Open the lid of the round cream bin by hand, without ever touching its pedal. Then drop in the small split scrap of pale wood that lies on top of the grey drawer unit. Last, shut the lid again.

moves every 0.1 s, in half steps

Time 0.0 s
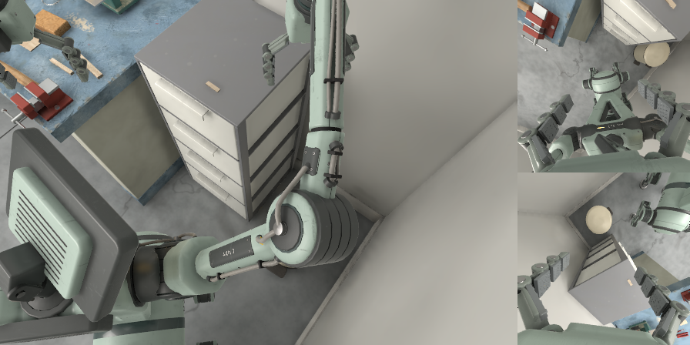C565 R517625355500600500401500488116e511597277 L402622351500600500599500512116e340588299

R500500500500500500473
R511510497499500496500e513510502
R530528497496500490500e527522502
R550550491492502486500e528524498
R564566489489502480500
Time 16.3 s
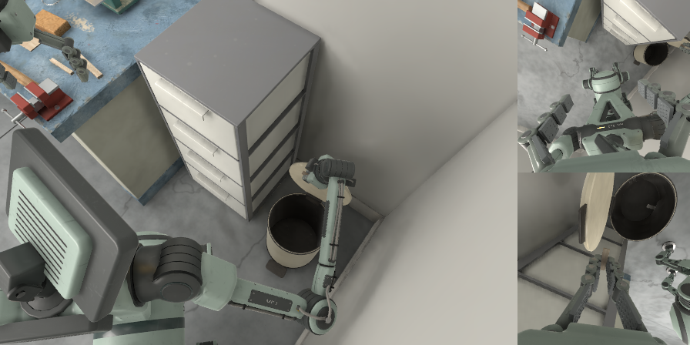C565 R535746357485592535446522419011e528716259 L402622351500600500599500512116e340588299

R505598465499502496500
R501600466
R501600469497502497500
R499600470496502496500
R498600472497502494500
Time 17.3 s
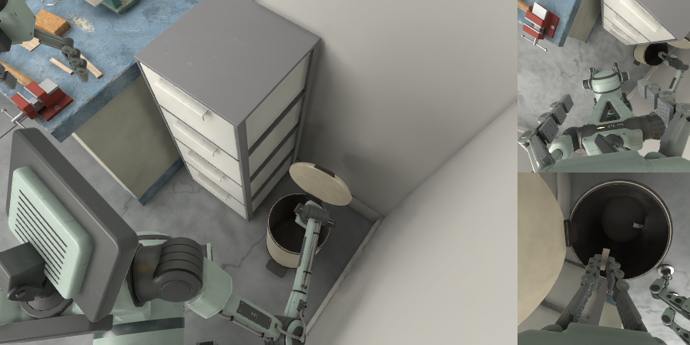C565 R534802343495596528444520420011e511729245 L402622351500600500599500512116e340588299

R497552497496504496533
R499526499
R500508500
hold
hold
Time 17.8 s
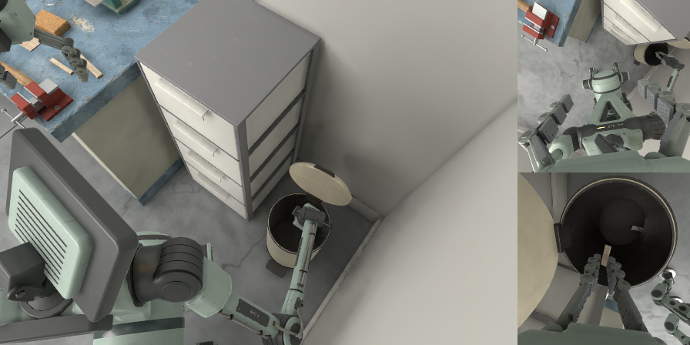C565 R533807343496596527443520420019e509731247 L402622351500600500599500512116e340588299

hold
hold
hold
hold
hold
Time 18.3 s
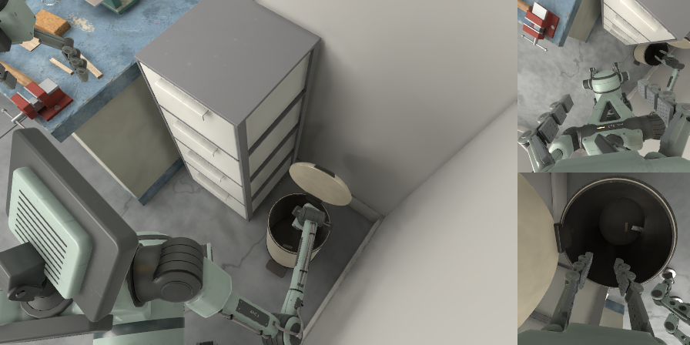C565 R533807343496596527443520420044e509731247 L402622351500600500599500512116e340588299

R499480501506502497511e488504484
R497458503514506495500
R497436506521508491500
R498418507527508488500
R503406509529510487500
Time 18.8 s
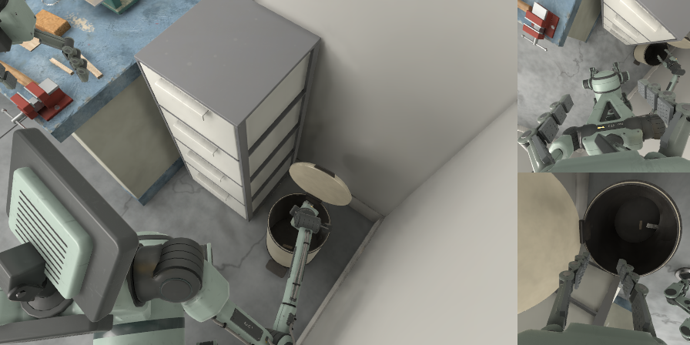C565 R533791344506590544441539429055e504731238 L402622351500600500599500512116e340588299

R505402511526510487500e467498462
R508402514523508484500e472500474
R511404517520506484500e482500484
R515406522517504484500e495500494
R519406526516502482500e504500504
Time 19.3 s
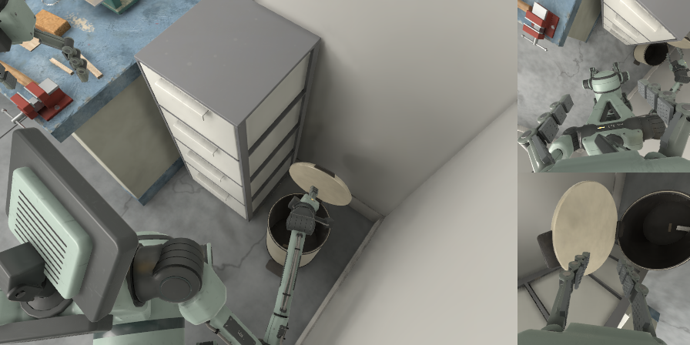C565 R536764349522577560445561443055e499730231 L402622351500600500599500512116e340588299

R526410533513502482500
R533420543512500483500
R541444558510498482500
R545472565506496483500
R535506552503498486500
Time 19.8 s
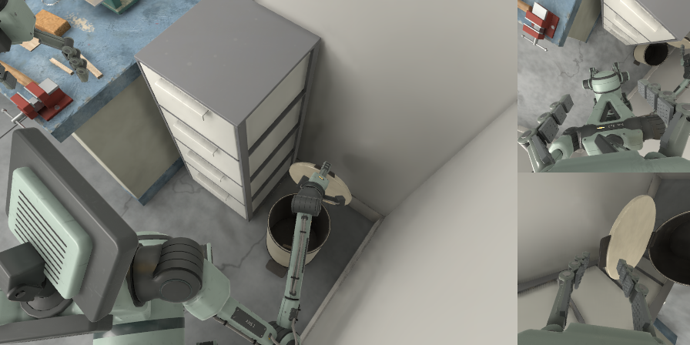C565 R546748363533567567457573448055e507730241 L402622351500600500599500512116e340588299

R523530533503498492500
R511540517
R503538506501500499493
R486524480501500499500
R476506460503498497500e462506456
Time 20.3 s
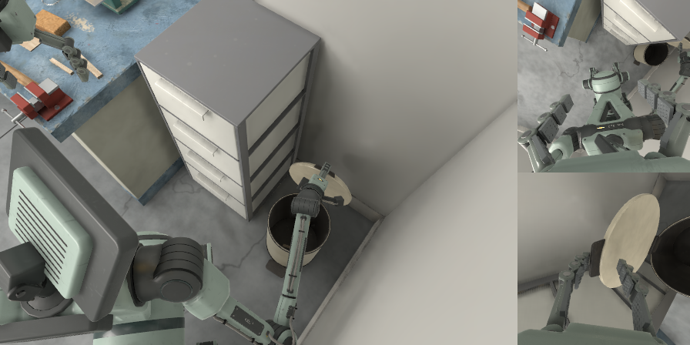C565 R546756363534565568460576449055e505732242 L402622351500600500599500512116e340588299

R482498470e457516475
Re463526505
R499504499500500500496e463530516
R481506471503500497500e447518479
R459512434506498495500e424496429
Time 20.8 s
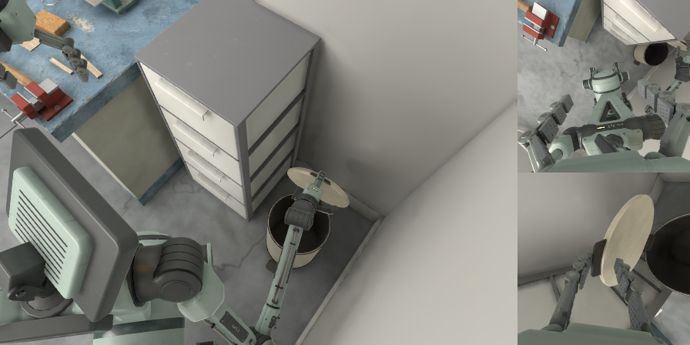C565 R542757356535562570462578450044e493738238 L402622351500600500599500512116e340588299

R449520416507496493500e409480407
R447530415509498492500e394474411
R449540419509498492500e396466419
R451548422509498492500e410452425
R457558428507498493500e430448437
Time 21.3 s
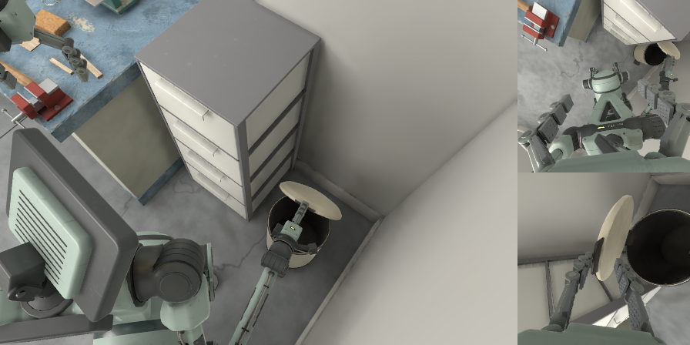C565 R528767333538553576470585456044e466729214 L402622351500600500599500512116e340588299

R459568434506498492500
R465578442507498490500
R469584450509498492500
R473588454507500493500
R476590460507500493500
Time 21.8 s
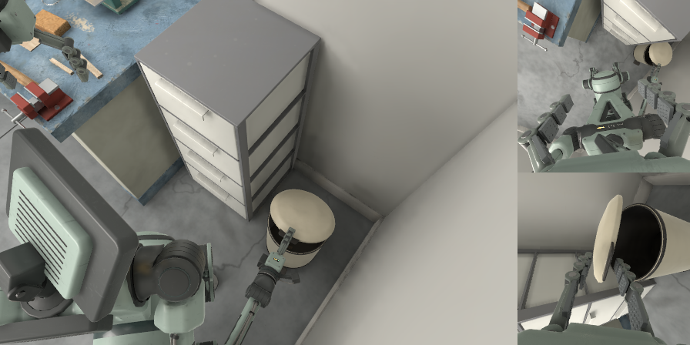C565 R519790318542543580477590463044e458720205 L402622351500600500599500512116e340588299

R477592467507500493500
R481592471507500493500
R486580480506500495500
R492568488503500494500
R496552496
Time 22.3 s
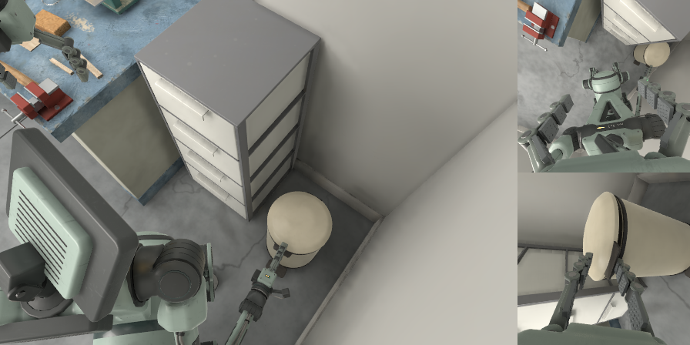C565 R515811313544536582483593469044e460727211 L402622351500600500599500512116e340588299

R497538497501500499500
R492516486
R483494467
R473480448
R466474438e484454460
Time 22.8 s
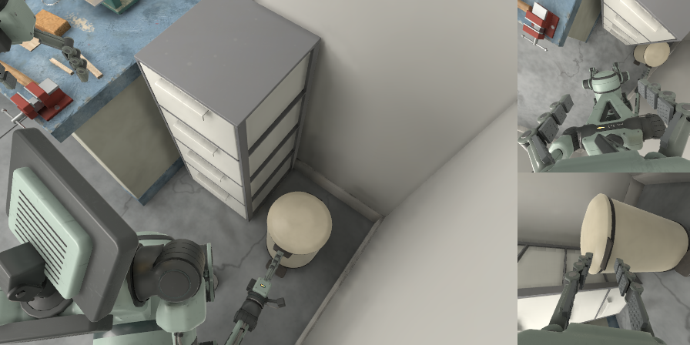C565 R510813304544535582483594469044e459725210 L402622351500600500599500512116e340588299

R464472435e494448459
R465472437e500448462
R470478445e499456470
R478482460e505466479
R488490476e507480487
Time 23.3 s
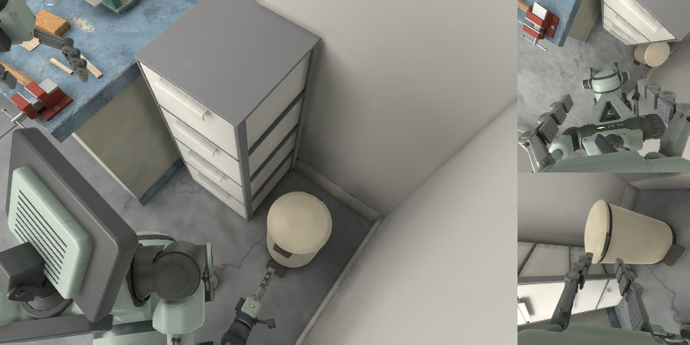C565 R502806289544535582483594469044e458712200 L402622351500600500599500512116e340588299

Re504494496
R500500500
hold
hold
hold
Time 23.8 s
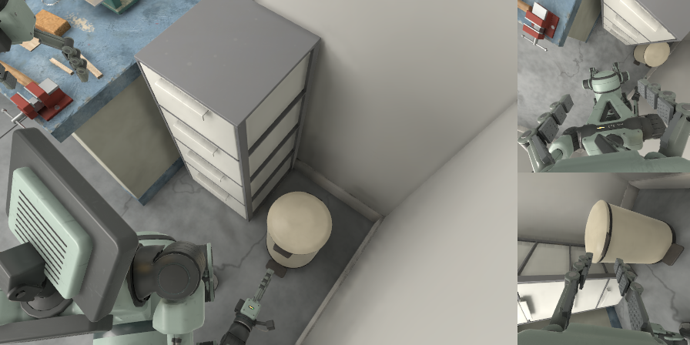C565 R502806289544535583483594469044e458711200 L402622351500600500599500512116e340588299

hold
hold
hold
hold
hold
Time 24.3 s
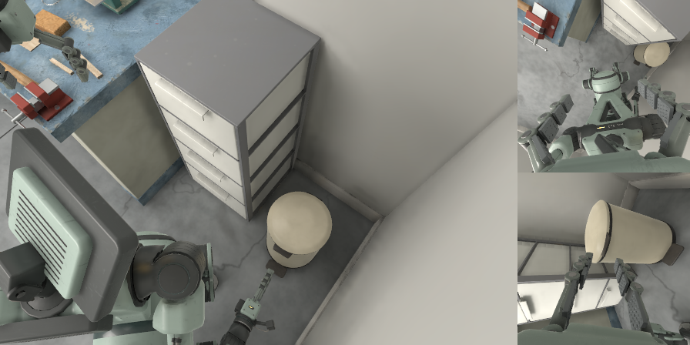C565 R502806289544535583483594469044e458711200 L402622351500600500599500512116e340588299

done
